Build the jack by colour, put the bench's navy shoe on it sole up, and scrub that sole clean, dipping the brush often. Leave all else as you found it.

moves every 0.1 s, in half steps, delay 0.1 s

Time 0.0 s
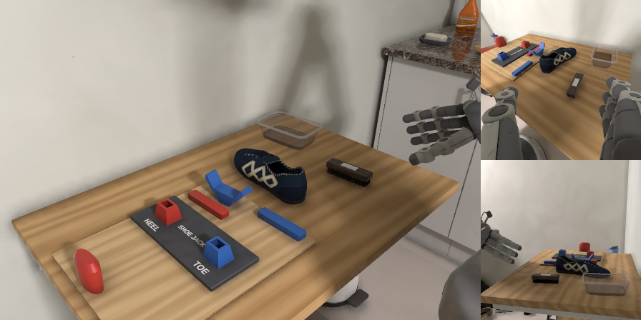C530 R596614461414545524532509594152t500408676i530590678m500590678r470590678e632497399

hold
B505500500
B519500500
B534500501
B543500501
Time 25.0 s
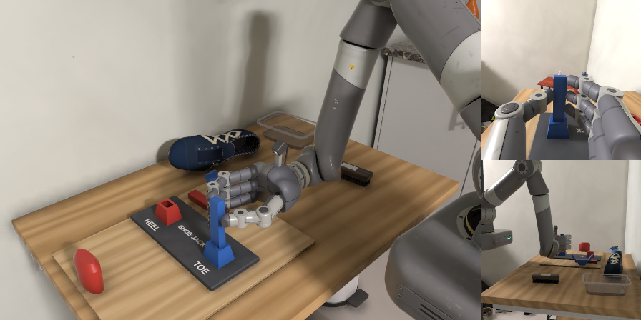C530 R489623408423500436436501577018t500476675i530517678m500518678r470518678e566527447

R501504502
R501504502
hold
R503502500
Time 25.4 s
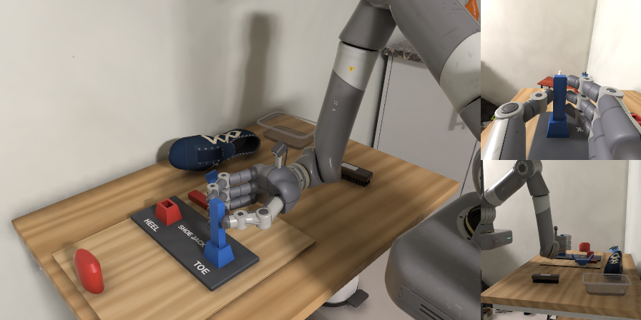C530 R489624408423500436436501577018t500476675i530517678m500518678r470518678e566527447

R503504500
R500504500
R500504500
R501504502
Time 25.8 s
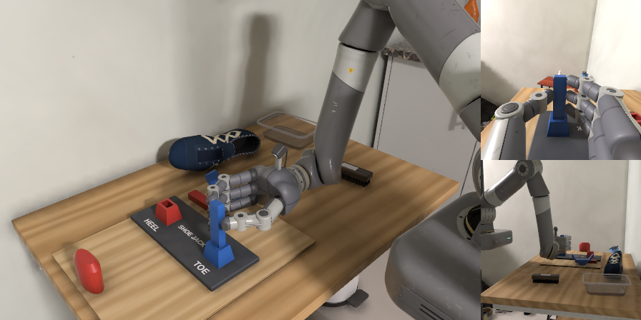C530 R489625408423500436436501577018t500476675i530517678m500518678r470518678e566528448

hold
R501502502
R501504502
R501504502
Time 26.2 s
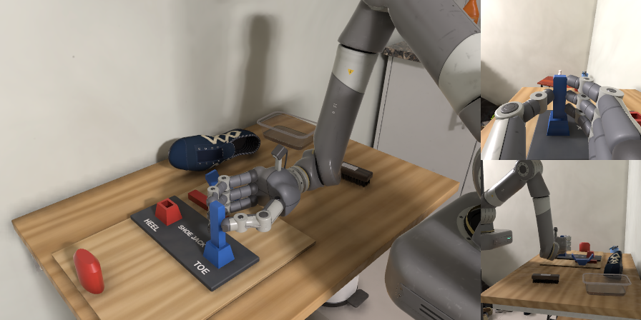C530 R489625408423500436436501577018t500476675i530517678m500518678r470518678e566529448

R501504502
hold
R503504500
hold
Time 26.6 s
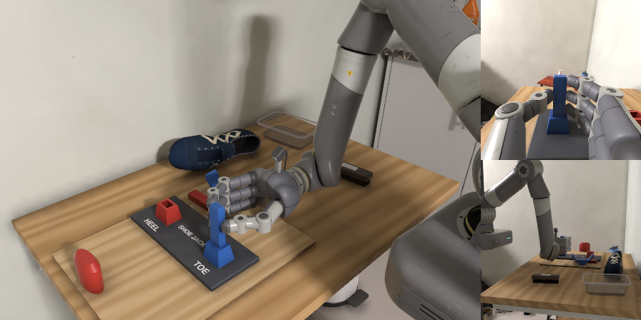C530 R489626408423500436436501577018t500476675i530517678m500518678r470518678e566530449

R501504502
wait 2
R503502500
R502500499
hold
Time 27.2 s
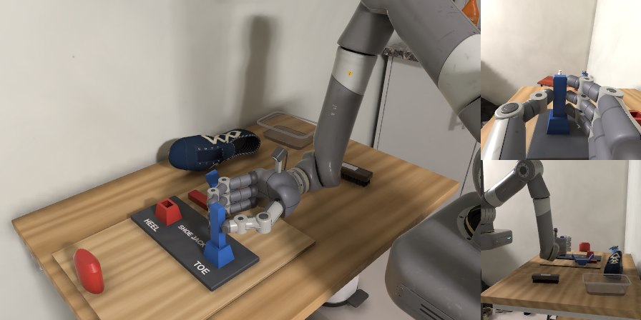C530 R489626408423500436436501577018t500476675i530517678m500518678r470518678e566530449

R501498502
R500498503
R500500503
R501502502
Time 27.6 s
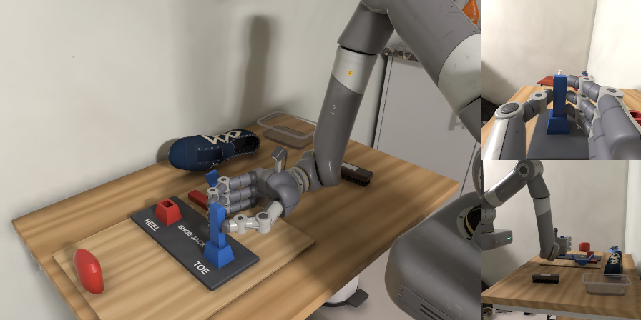C530 R489626408423500436436501577018t500476675i530517678m500518678r470518678e566530449

R501504502
hold
R501504502
hold
R502500503
R505500504
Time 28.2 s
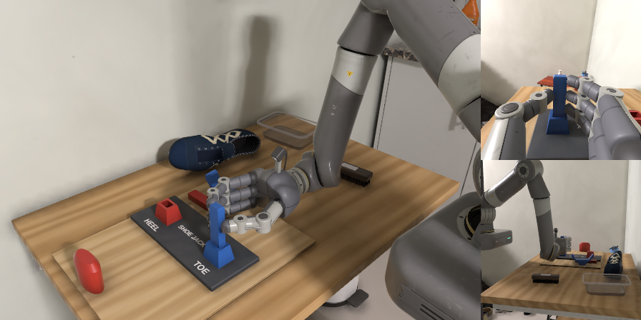C530 R489626408423500436436502577018t500476675i530517678m500518678r470518678e566530449

R504500502
R503498500
hold
R502502499
hold
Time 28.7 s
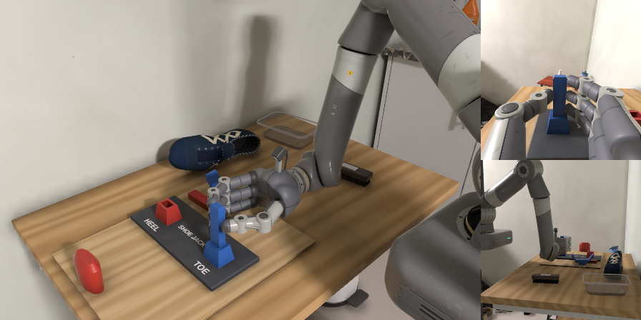C530 R489626408423500436436501577018t500476675i530517678m500518678r470518678e566530449

R501504502
R501506502
R504504499
hold
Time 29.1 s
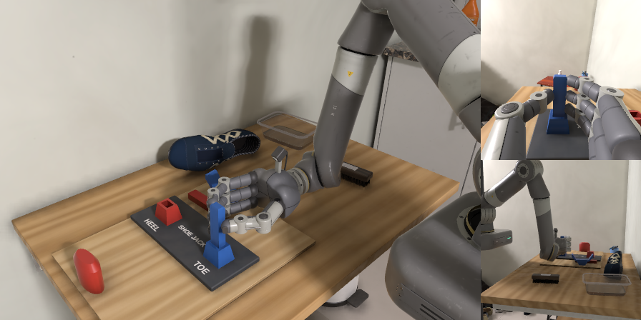C530 R489626408423500436436501577018t500476675i530517678m500518678r470518678e566530449

R503500498
hold
R500500497
R500498497
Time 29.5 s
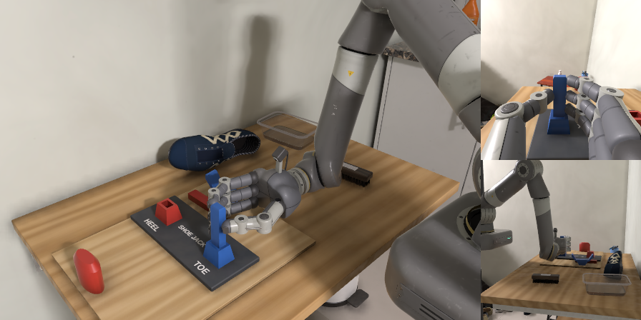C530 R489626408423500436436501577018t500476675i530517678m500518678r470518678e566530449

R499500498
hold
R500502500
R502504499
hold
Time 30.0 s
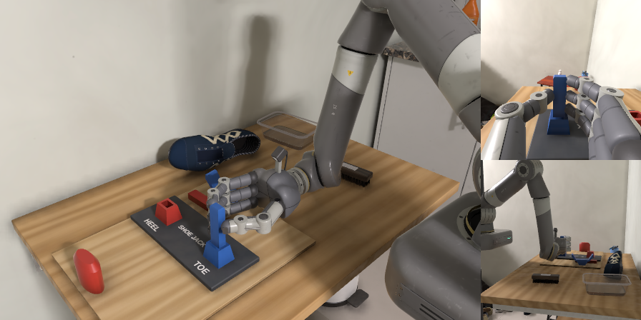C530 R489626407423500436436501577018t500476675i530517678m500518678r470518678e566530449

R499504498
R499502498
R497500500
hold
R498498501
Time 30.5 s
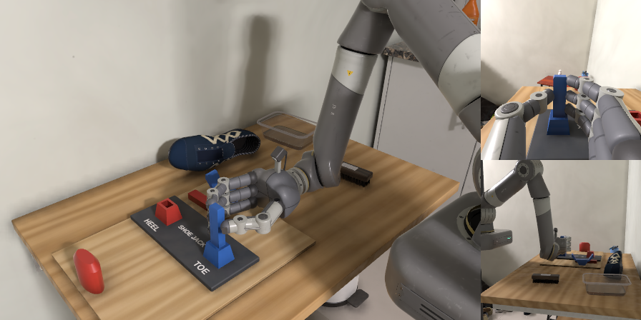C530 R489626407423501436436501577018t500476675i530517678m500518678r470518678e566530448

R498496504
R498500504
hold
R500504503
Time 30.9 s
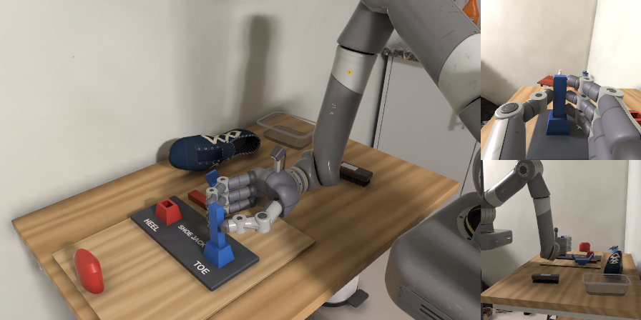C530 R488626408423501436436502577018t500476675i530517678m500517678r470518678e566530448

hold
R500504500
R500504503500500500500
R501502504
R501500504
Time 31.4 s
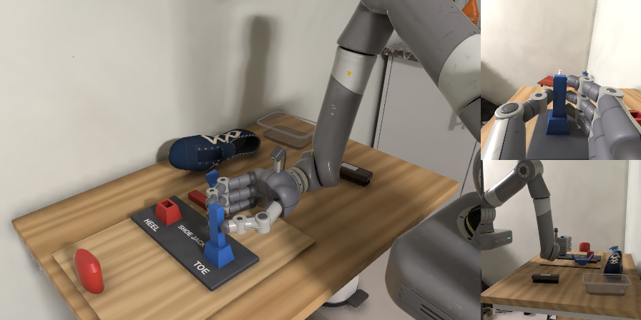C530 R489626408423500436436502577018t500476675i530517678m500517678r470518678e566530449

hold
R502498506
R502498503
R501500502
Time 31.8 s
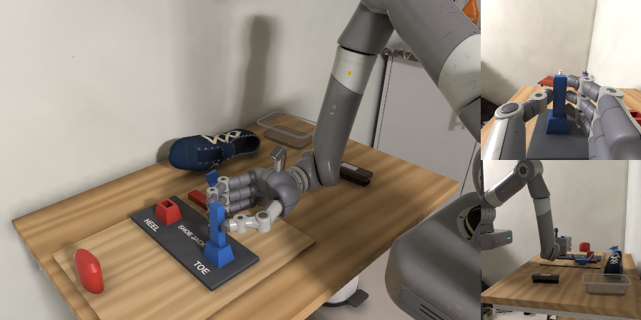C530 R489626408423500436436502577018t500476675i530517678m500517678r470517678e566530449

R501502502
R501504502
R500506500
R501506502
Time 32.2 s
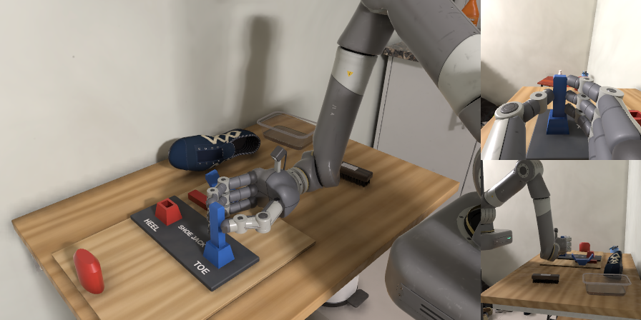C530 R489626408423500436436502577018t500476675i530517678m500517678r470518678e566530449

R504504505
R505502504
R505500504
hold
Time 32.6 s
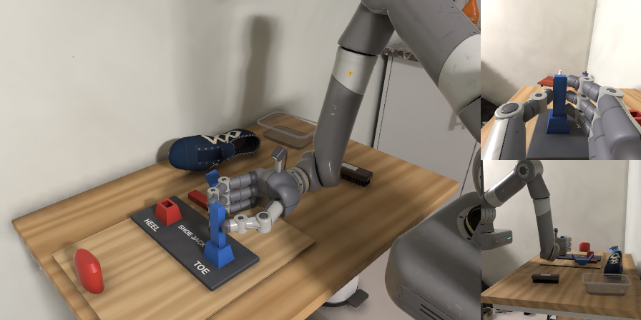C530 R489626408423500436436502577018t500476675i530517678m500517678r470518678e566530449

R507498502
R503498500
R503502500i500489496r500486494
R503504500
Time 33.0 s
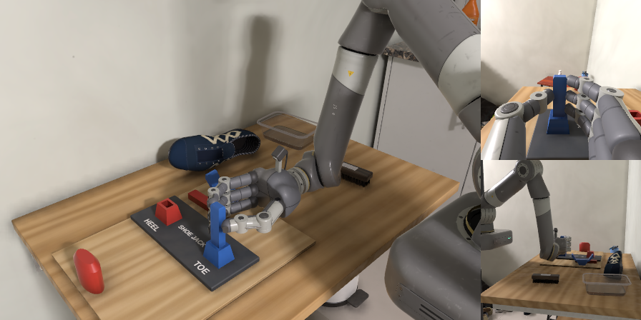C530 R489626408423500436436502577018t500476675i530517678m500518678r470518678e566530449

R501504502
R501506502
R503504500
R507502500
R507502500
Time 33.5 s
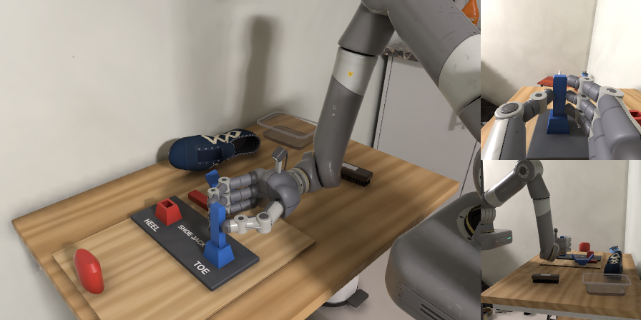C530 R489626408423500436436502577018t500476675i530517678m500518678r470518678e566530449

R506500498
R503498498
hold
R503502500
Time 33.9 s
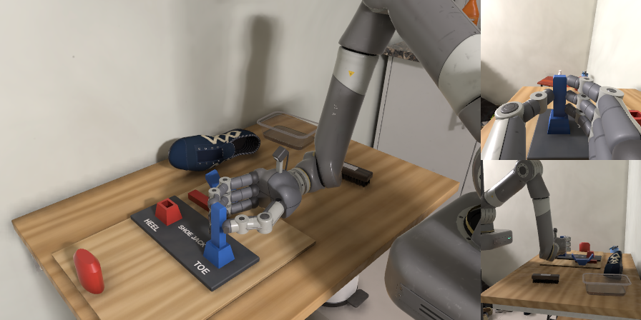C530 R489626408423500436436501577018t500476675i530517678m500518678r470518678e567530449

hold
R503504500
R500506500
R502506499
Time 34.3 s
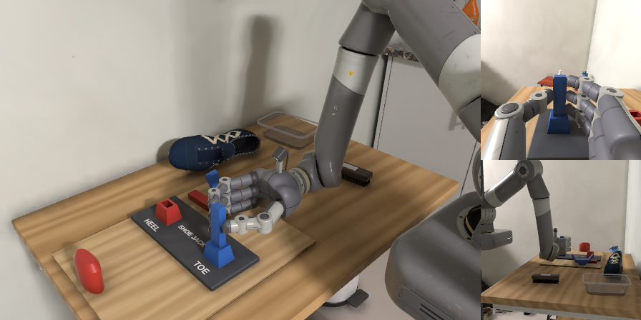C530 R489626408423500436436501577018t500476675i530517678m500518678r470518678e566530449

R506504498
R504500495
hold
hold
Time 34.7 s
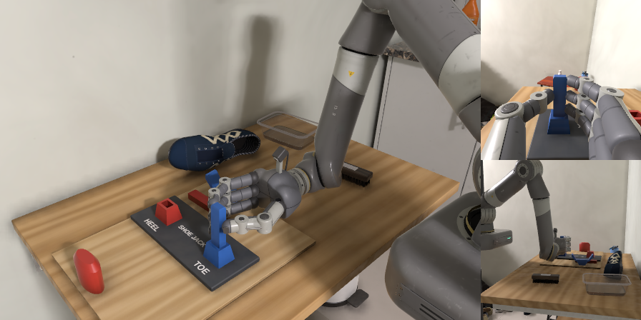C530 R489626407423500436436501577018t500476675i530517678m500518678r470518678e566530449

R501498494
R499500496
R500502497
R502502499
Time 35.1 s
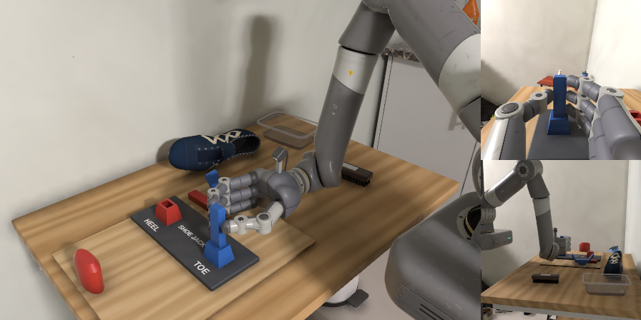C530 R489626407423500436436501577018t500476675i530517678m500518678r470518678e566530449

R502504499
hold
R502504496
R501504494
R499500496
hold
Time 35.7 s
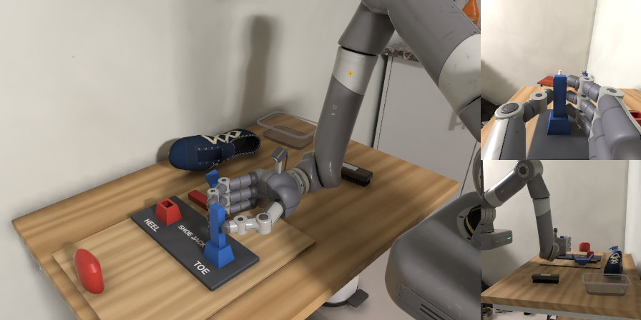C530 R489626407423500436436501577018t500476675i530517678m500518678r470518678e566530449

R500502497
R502504499
hold
R500506497
hold
R499504498
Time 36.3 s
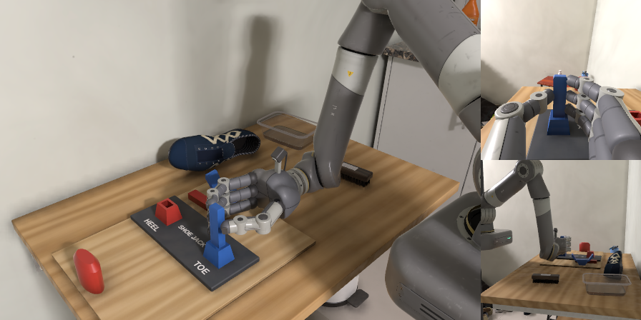C530 R489626407423500436436501577018t500476675i530517678m500518678r470518677e566530449

R496502498
hold
R497498500
R496498501
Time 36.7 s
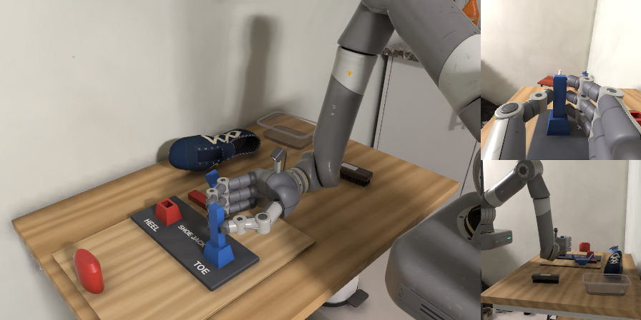C530 R489626408423501436436502577018t500476675i530517678m500518678r470518677e566530449

R496500501
R497498502
R500498503
R500500503
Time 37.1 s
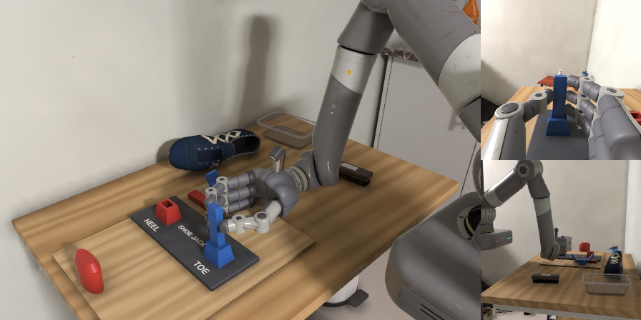C530 R488626408423501436436502577018t500476675i530518678m500517678r470517677e566529448

R498502501t500523491i500487496r500488496
R498504501
R498504501
R500506503
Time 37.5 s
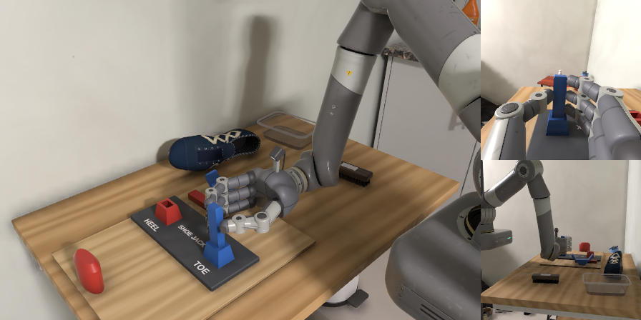C530 R488626408423500436436502577018t500476675i530518678m500517678r470517677e566530449

hold
R501504502
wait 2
R500504500
R500502503
R499500506
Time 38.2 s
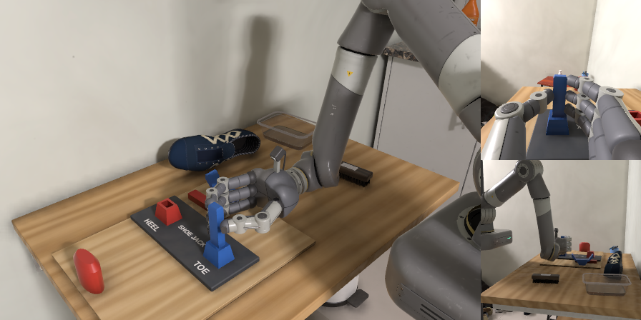C530 R488626408423500436436502577018t500476675i530517678m500517678r470517677e566530449

hold
R501498504
R502498506
R502500503
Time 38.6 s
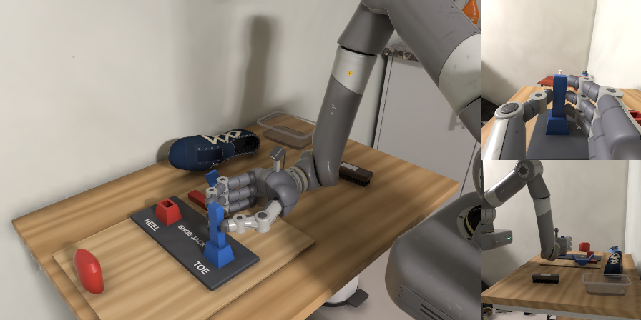C530 R489626408423500436436502577018t500476675i530517678m500517678r470517677e566530449

R501502502
R501504502
R501504502
hold
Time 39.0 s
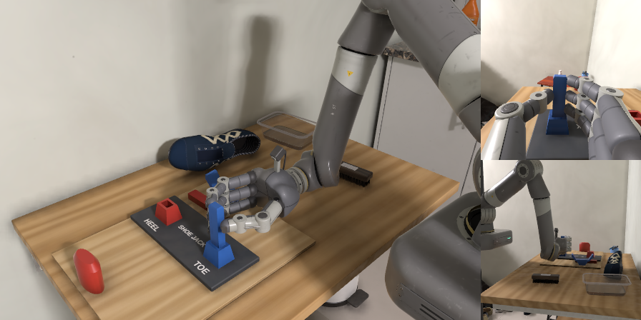C530 R489626408423500436436502577018t500476675i530517678m500517678r470517677e566530449

R501504504
R505502506
R505500506
hold
R505498506
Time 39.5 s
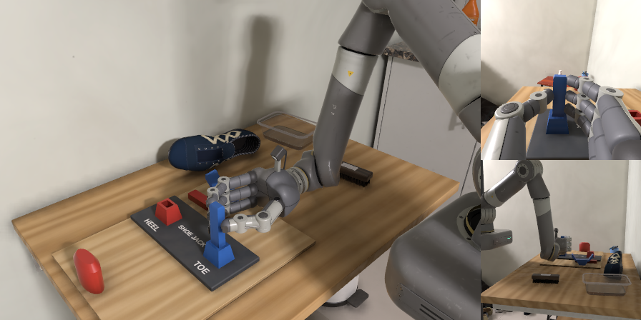C530 R489626408423500436436502577018t500476675i530517678m500517678r470517678e567530449

R505498504
R503502500
hold
R501504502
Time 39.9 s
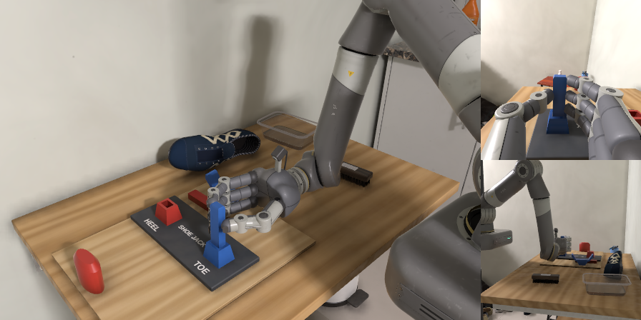C530 R489626408423500436436502577018t500476675i530517678m500517678r470517678e567530449

R501506502
R502506503
R505504504
R508500504
hold
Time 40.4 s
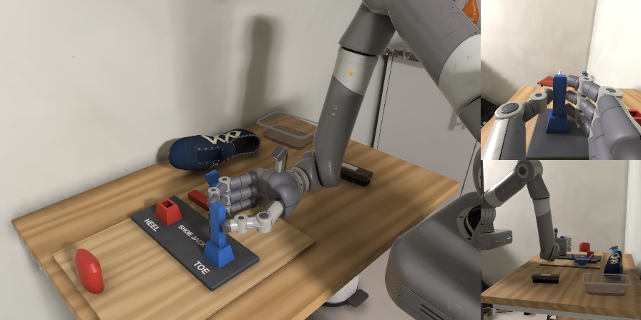C530 R489626408423500436436502577018t500476675i530517678m500517678r470518678e567530449

R507500502
R507498502
R504500502
R503502500
R503502500
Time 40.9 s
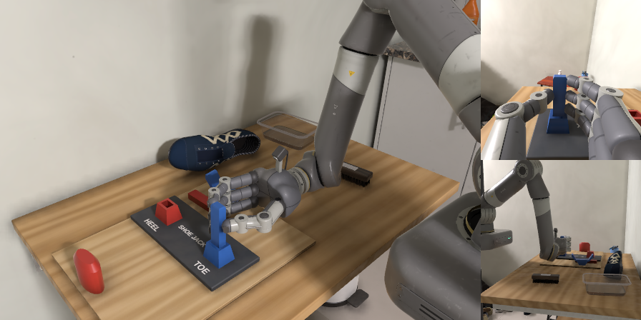C530 R489626408423500436436502577018t500476675i530517678m500517678r470518678e567530449

R503504500
R503506500
hold
R506502501
R509500499
